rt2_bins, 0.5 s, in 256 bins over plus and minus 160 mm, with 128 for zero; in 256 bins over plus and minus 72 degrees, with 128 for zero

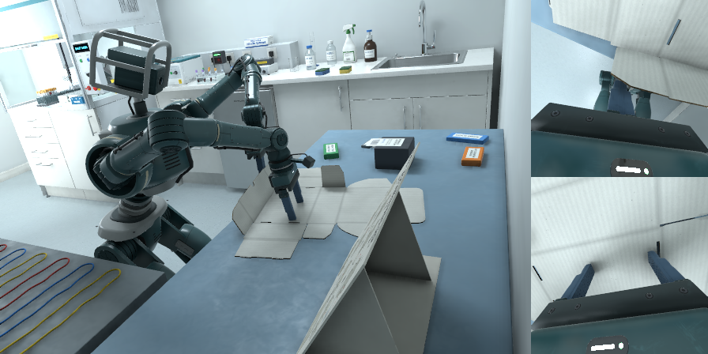R 522 -120 16, 17 0 -99, -1 -100 0, 96. L 364 100 33, 0 0 -100, -2 -100 0, 0. Base. Camera 792 -1138 546, -30 88 -37, 95 26 -15

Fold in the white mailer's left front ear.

0 128 128 128 128 128 128 33 167 134 133 128 128 127 254 128 128 128
